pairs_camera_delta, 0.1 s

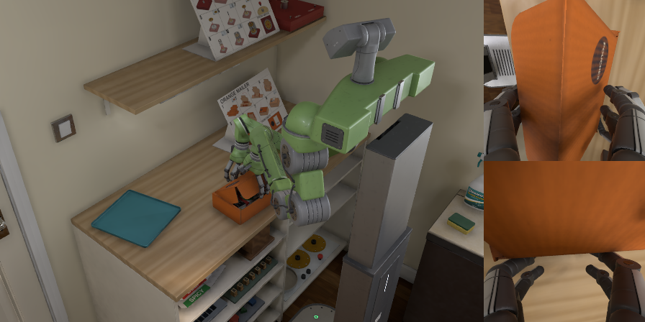R -15 71 2154, -9 86 50, -68 31 -66, 70, tips 19 -43 147, 18 43 147, -18 43 146, -18 -42 146. L 39 91 1999, -14 72 68, -72 -55 44, 121, tips 18 69 147, 18 -68 147, -18 -69 146, -18 69 147. Base. Camera 1357, 0 -81 -58

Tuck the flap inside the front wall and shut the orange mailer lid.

R: position x=+0 y=+0 z=+0 rotation rx=+0.0 ry=-0.1 rz=+0.0 grip=+1 thumb thumb_x=+0 thumb_y=+0 thumb_z=+0 index index_x=+0 index_y=+0 index_z=+1 middle middle_x=+0 middle_y=+0 middle_z=+0 | L: position x=+4 y=+2 z=-4 rotation rx=-0.5 ry=+0.3 rz=-0.4 grip=+1 thumb thumb_x=+0 thumb_y=+0 thumb_z=+0 index index_x=+0 index_y=+0 index_z=+0 middle middle_x=+0 middle_y=+0 middle_z=+0 ring ring_x=+0 ring_y=+1 ring_z=+0 | base forward=+0 left=+0 turn_left=+0.0
